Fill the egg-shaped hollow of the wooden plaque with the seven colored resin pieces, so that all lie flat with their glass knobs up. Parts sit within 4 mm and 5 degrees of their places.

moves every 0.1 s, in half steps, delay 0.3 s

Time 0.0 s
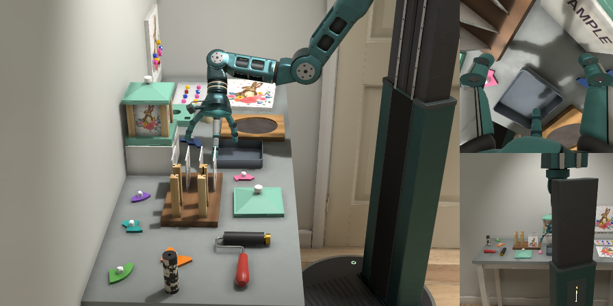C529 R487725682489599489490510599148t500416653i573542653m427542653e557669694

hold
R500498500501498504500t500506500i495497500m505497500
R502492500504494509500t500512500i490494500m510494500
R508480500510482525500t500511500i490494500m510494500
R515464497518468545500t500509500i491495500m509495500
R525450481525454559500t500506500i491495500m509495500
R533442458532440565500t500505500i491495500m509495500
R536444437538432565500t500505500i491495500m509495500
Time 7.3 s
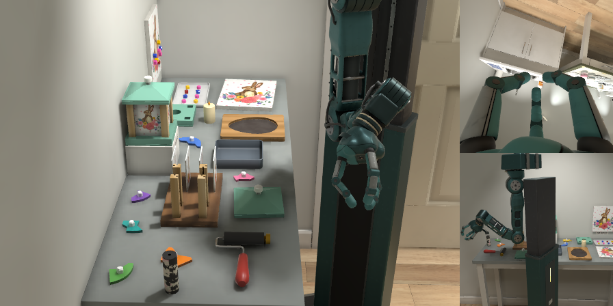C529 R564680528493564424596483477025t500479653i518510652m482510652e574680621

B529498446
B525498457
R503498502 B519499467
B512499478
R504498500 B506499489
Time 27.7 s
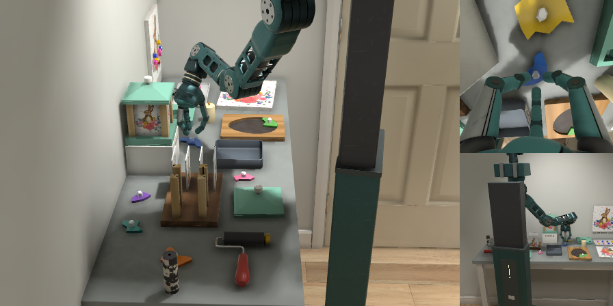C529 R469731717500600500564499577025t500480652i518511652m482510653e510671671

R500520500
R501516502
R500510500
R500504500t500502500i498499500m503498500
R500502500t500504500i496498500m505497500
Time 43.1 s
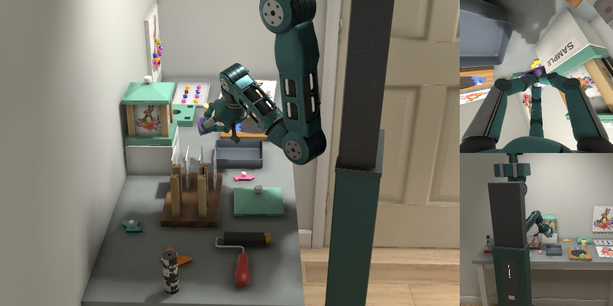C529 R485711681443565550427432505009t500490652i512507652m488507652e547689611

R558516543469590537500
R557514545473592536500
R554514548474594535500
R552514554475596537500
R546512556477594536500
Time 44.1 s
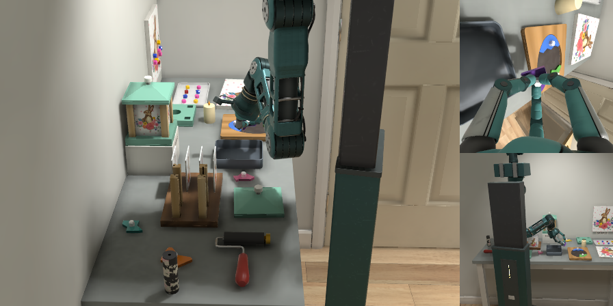C529 R516719707505578563570453553009t500490652i512507652m488507652e536691618

R531502544476594534500
R528500543478594534500
R528496543478596534500i485492491
R528498543478596534500
R530508547483594534500
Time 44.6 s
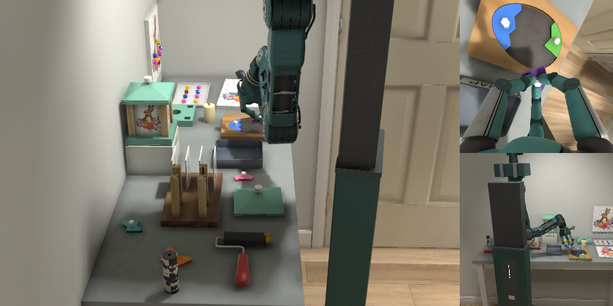C529 R525721719520594529597485480009t500490652i512507652m488507652e534690636

R527522545486586531500
R517542530492556520500
R507554512498526507500
R500544500501508502500
R497522497
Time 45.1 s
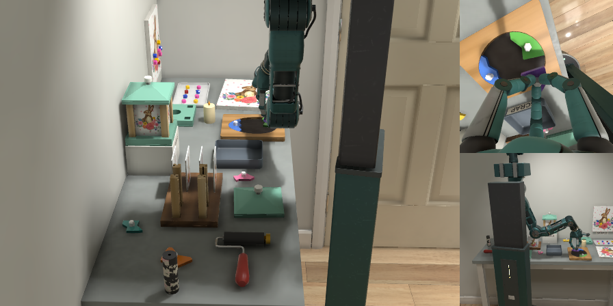C529 R532724731502600500552499414009t500490652i512507652m488507652e537686652

R499508498
hold
hold
R500500500
hold
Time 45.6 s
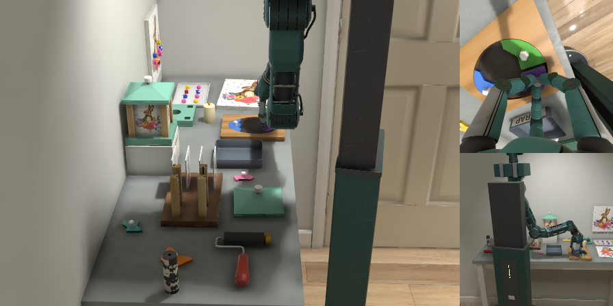C529 R533732731500600500546500411009t500490652i512507652m488507652e537686651

hold
R500502500502502499500
R501504502503506501500
R501506502
R500506500
R502508499
R504508499
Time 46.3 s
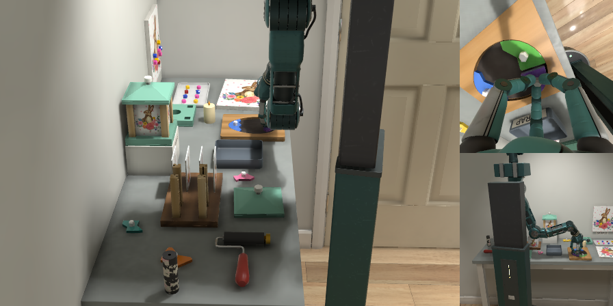C529 R533732732500600501544501410009t500490652i512507652m488507652e537686650

R504508501
R504506501
hold
hold
hold
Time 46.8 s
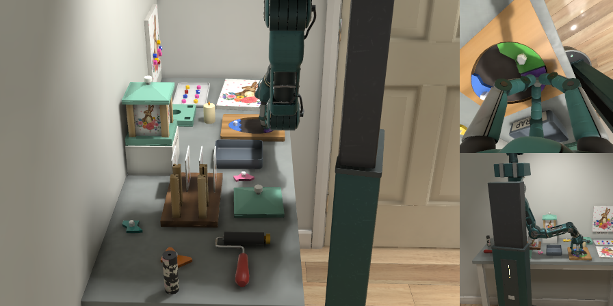C529 R533734732499600501544501410009t500490652i512507652m488507652e537687650

Ri485493492m517491490
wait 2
Rt500506497i492496496m509495495
Rt500500499i499500500m501500500
Rt500499500i501500500m499500500
Rt500499500i501501500m499501500
Rt500498500i502501500m498501500
Rt500498500m498501500
Rt500492500i505503500m494503500
Rt500493500i504502500
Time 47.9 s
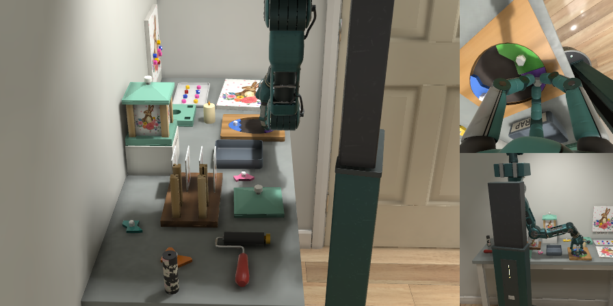C529 R534735732499600501544502410013t500487653i514508652m486508652e537687650

Ri502501500
hold
R500492500
R500476500
R496454499502498499500m501499500
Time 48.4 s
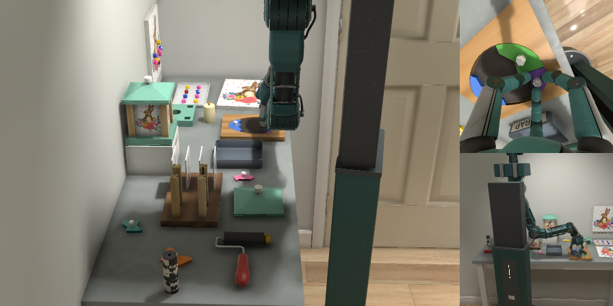C529 R534735732499600501544502410025t500480652i518510652m481511652e537687650

R487436498502494499500
R464436496507486502500
R435450492518474502500
R408470487528462500500
R388488486539454503500
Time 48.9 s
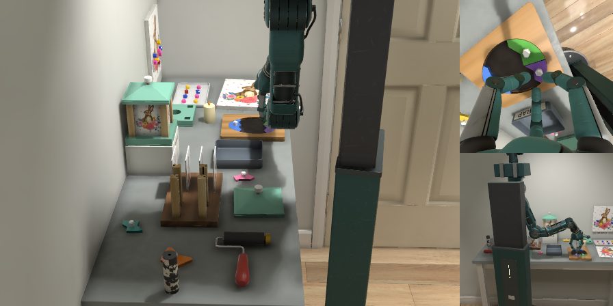C529 R532724732500600503547503412025t500479652i518510652m482511652e537686651

R379498485543450506500
R379502483538450505500
R378502487527450503500
R377502490512452498500
R376500492497454491500
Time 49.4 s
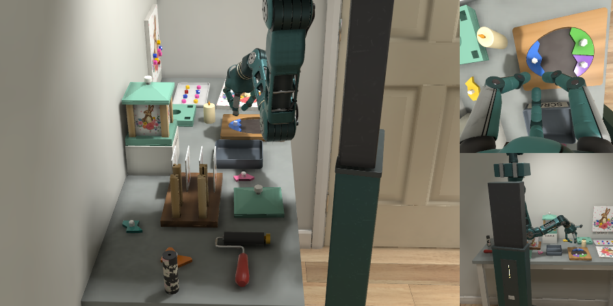C529 R504718729490594532576528441025t500479652i518510652m482510652e533689639

R372500494481452483500
R374502493470454477500
R378502493464458473500
R389510494467462474500
R404524495476468481500
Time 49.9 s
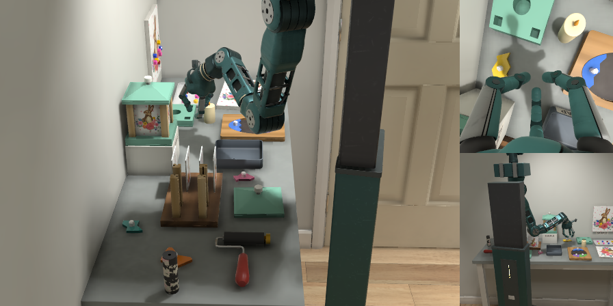C529 R470718726485596525596521481025t500479652i518510652m482510652e524687647

R430540494485476488500
R462546495492486495500
R486542497
R499528498
R502514499
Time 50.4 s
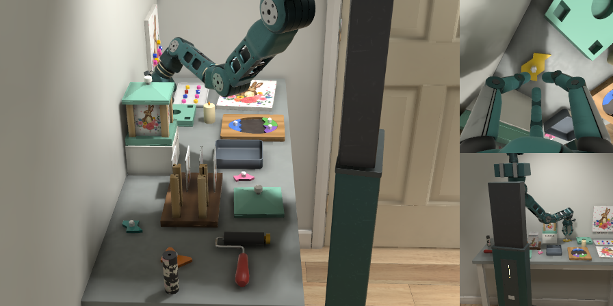C529 R445725723500600500600500508025t500479652i518510652m482510652e502669670

R500508500
hold
hold
hold
hold
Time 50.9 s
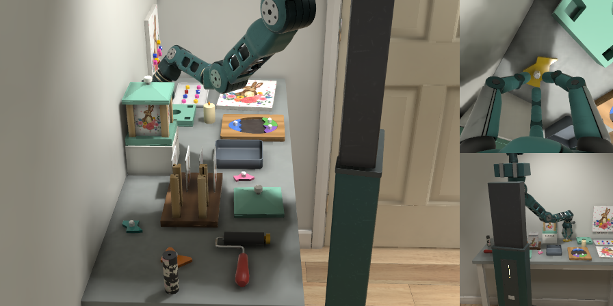C529 R444731723500600500600500508025t500479652i518510652m482510652e500666671

R502510499
R502520499
R502524499
R500522500
R500518500
R500514500
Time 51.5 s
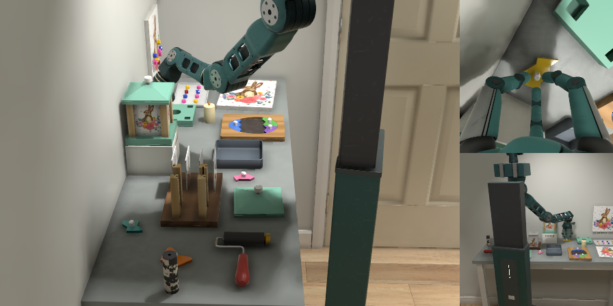C529 R444733723500600500600500508025t500479652i518510652m482510652e500666671

hold
R500504500t500503500i498499500m502499500
Rt500505500i496498500m504498500
Rt500505500m504498500
Rt500505500i496498500m504498500
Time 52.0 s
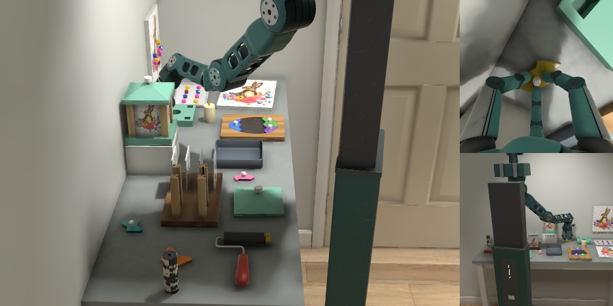C529 R444737723500600500600500508025t500479652i518510652m482510652e499666672

Rt500505500i496498500m504498500
Rt500505500i496498500m504498500
Rt500501500i499500500m501500500
Rt500505497i493496496m507496496
Rt500509494i487493492m513493492
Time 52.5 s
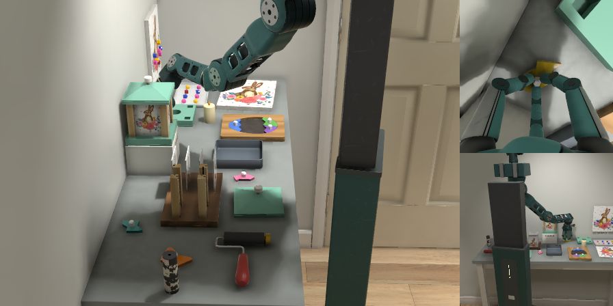C529 R444737723500600500600500508013t500487653i513508653m486508653e499665672

Rt500513493i484491490m517491490
R499496498t500512494
R501482497m515491491
R502462499
R513440502503500501500
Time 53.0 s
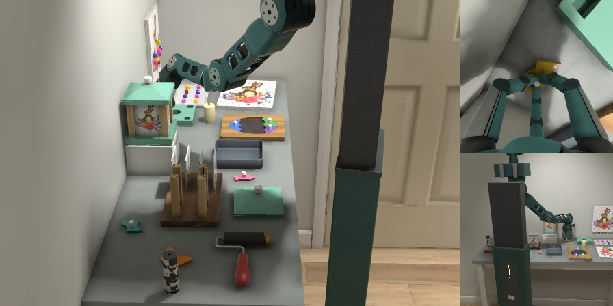C529 R444738723500600500600500508009t500488652i512507652m488507652e499665672

R529428504506500504500
R557436505512500510500
R580448505521500516500
R603470507530502519500
R620488507537504520500
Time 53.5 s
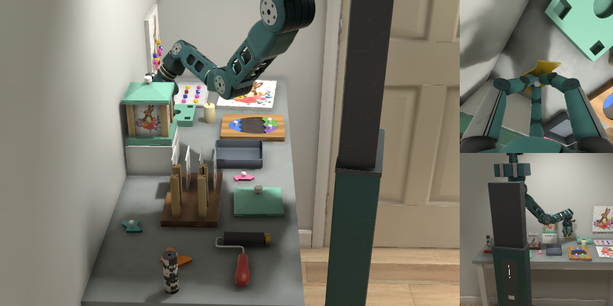C529 R448724724497600504600503508009t500489652i512507652m488507652e503670669

R627498509533504514500
R627502511525506504500
R625502516507508495500
R624502518489508487500
R623500521470508481500
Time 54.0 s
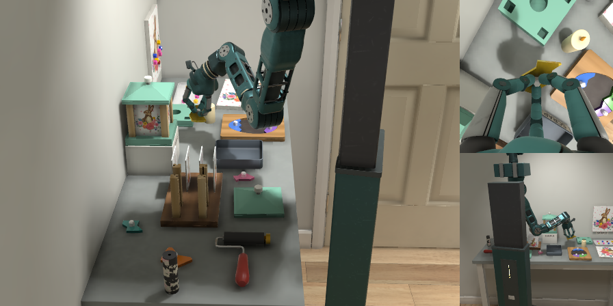C529 R478718726483593531598515508009t500489652i512507652m488507652e524685652

R623502521456510480500
R611510519458510485500
R593524515469508490500
R562534507481504494500
R532540501490502497500
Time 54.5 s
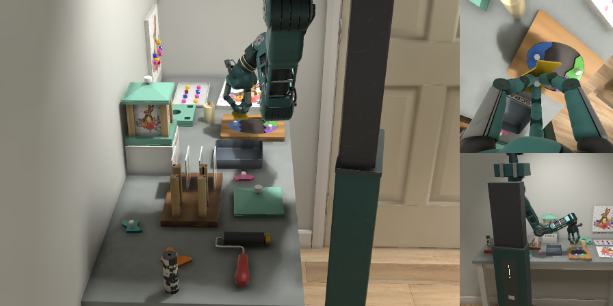C529 R512719730496599512600504499009t500489652i512507652m488507652e533683658

R511534500
R501520502
R498510501
R500504500
hold
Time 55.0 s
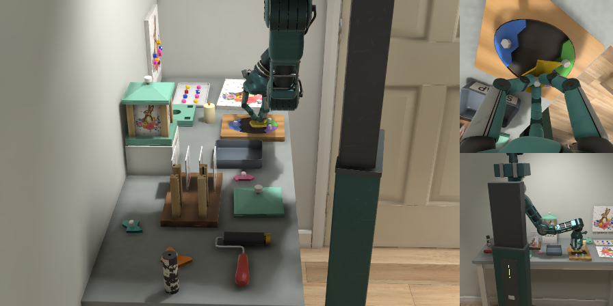C529 R524728731500600499600500496009t500489652i512507652m488507652e538679666

R500500500
hold
hold
R498508501
R499514503
R498516501
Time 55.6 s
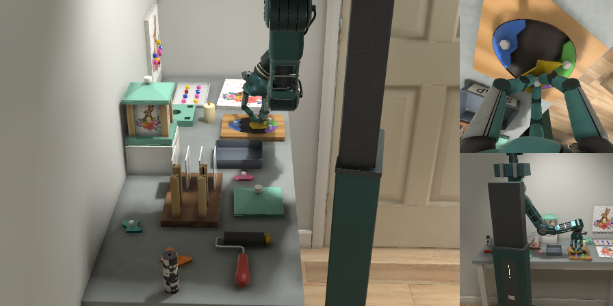C529 R524729732500600500600500496009t500489652i512507652m488507652e538679666

R500514500500502500500
R499512498
R500508500
R502508499
R504508499
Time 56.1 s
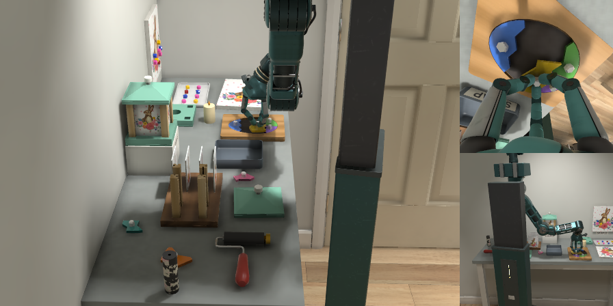C529 R523732732500600499600500495009t500489652i512507652m488507652e537679666

R504508499
hold
R501502497
hold
R500500500
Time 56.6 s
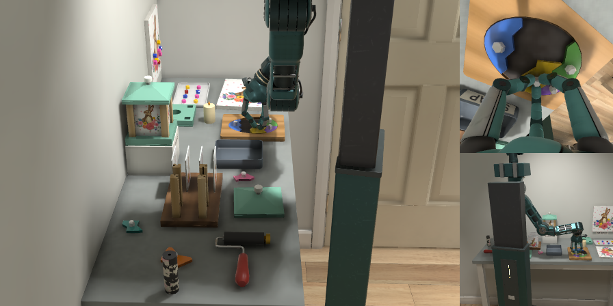C529 R524735732500600499600500495009t500489652i512507652m488507652e538680665

hold
hold
R500500500
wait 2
Rt500506497i492496496m508496496
Rt500499500i499500500m501500500
Ri501500500m499500500
Rt500499500i501501500m499501500
Rt500498500i502501500m498501500
Rt500498500i502501500m498501500
Rt500494500i505503500m495503500
hold
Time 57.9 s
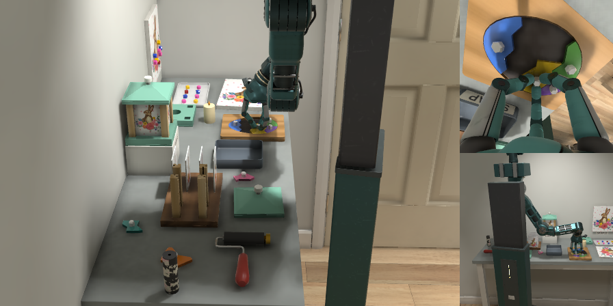C529 R524735732500600500600500495013t500486652i513508652m486508652e538680665

Rt500496500
Rt500498500m499500500
R500492500
R500476500
R499456496
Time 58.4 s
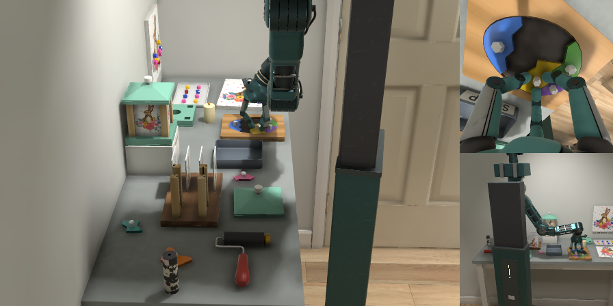C529 R524735732500600500600500495025t500480652i518510652m482511652e538680665

R498440488502502499500
R495440468509504501500
R488452438518508504500
R483472408530510506500
R479490384539512509500
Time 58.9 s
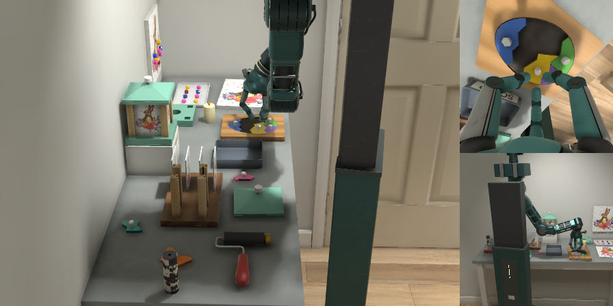C529 R524724730500600501600500494025t500479652i518511652m482511652e538680664

R475498375539512513500
R477500372528510513500
R478500376510506509500
R476502381489502506500
R475502386472498500500
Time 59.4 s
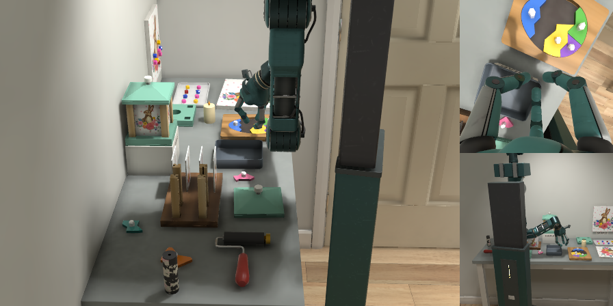C529 R518719703493595531598512486025t500479652i518511652m482511652e535691627

R476504387458494490500
R477514398458490485500
R481530413467488486500
R488540438479490490500
R492546467490494497500
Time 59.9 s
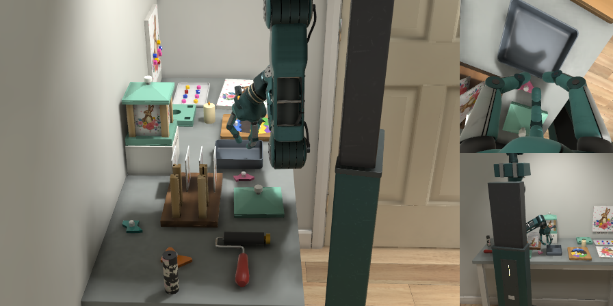C529 R512719671495599513599507485025t500479652i518511652m482511652e536688600

R497540486497496499500
R499524496
R498512501
hold
R500502500
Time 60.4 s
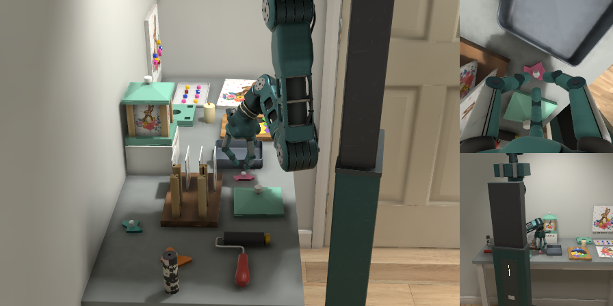C529 R510730659501600500600499491025t500479652i518511652m482511652e541686595

hold
hold
hold
R500508500
R501516497
R501522496
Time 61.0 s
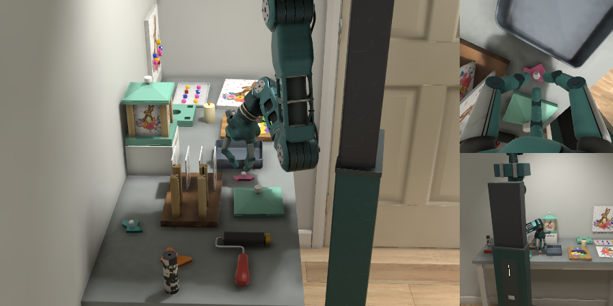C529 R510731659500600500600500491025t500479652i518511652m482511652e541686594

R499524498
R500520500
R500514500
R500510500
R500506500t500502500i498499500m502499500
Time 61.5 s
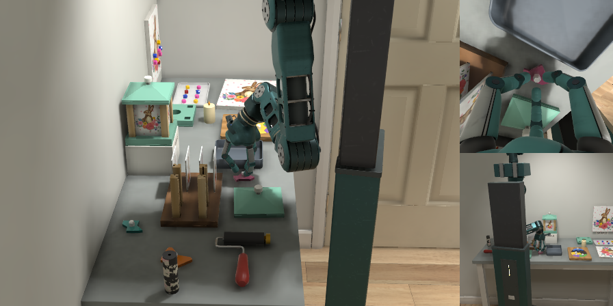C529 R510735658500600500600500491025t500479652i518511652m482511652e542686593

Rt500504500i496498500m504498500
Rt500504500
Rt500504500i496498500m502499500
Rt500504500i496498500m499501500
Rt500504500i496498500
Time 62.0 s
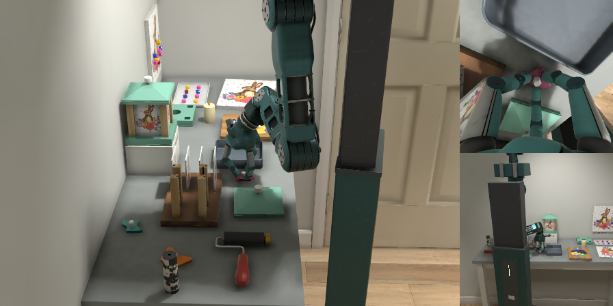C529 R510738658500600500600500491022t500481652i517510652m483510652e542686593

Rt500504500i501500500
Rt500504500
Rt500503498i494497497m506496497
Rt500507496i487493494m512493494
R500498500t500510493i483490490m516491491
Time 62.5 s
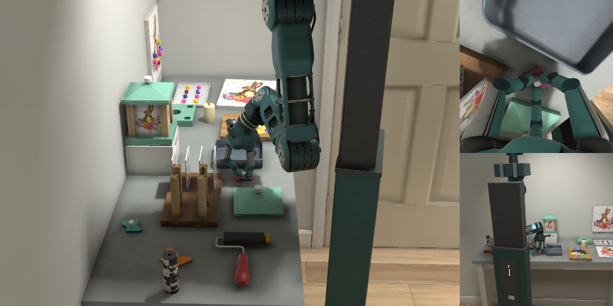C529 R510737658500600500600500491015t500487652i513507653m483510653e542686593

R500482500t500508495i487492493m511493494
R501464502501498502500
R503442508506492504500
R503428514514482508500t500507496m511493494
R507432530532464512500t500508496i487492492m512493494
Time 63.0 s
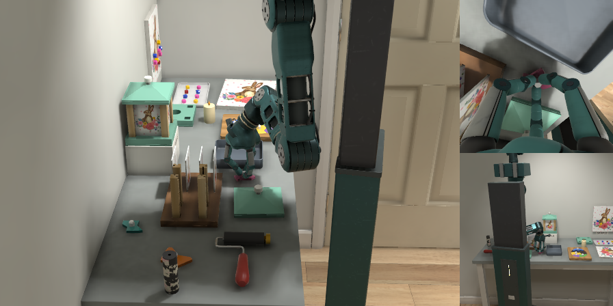C529 R510736658500600500600500491009t500490650i511507652m487508651e542686593

R510446543550448514500t500509495i486491491m513492493
R512470549560438508500i486491491m512492493
R511492553567434497500i486491492m512492493
R511502558570432483500t500509496i486491492m512492493
R509504560573434471500i486490492m512492493
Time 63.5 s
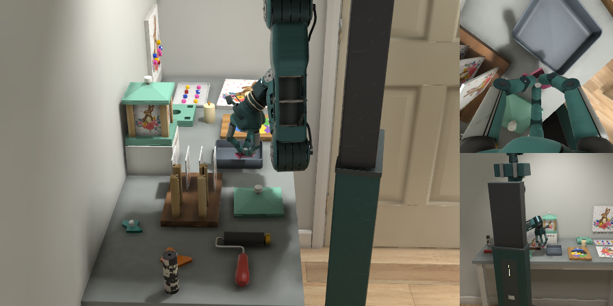C529 R511720665489597522598507518009t500490651i511507652m487508651e535686593

R510504562572438459500i486490491m512491493
R510502562570442447500i486490491m512491493
R510502562562446437500i486490491m512491493
R511502564556450426500i486490491m512491493
R510500569547452419500i486490491m512491493
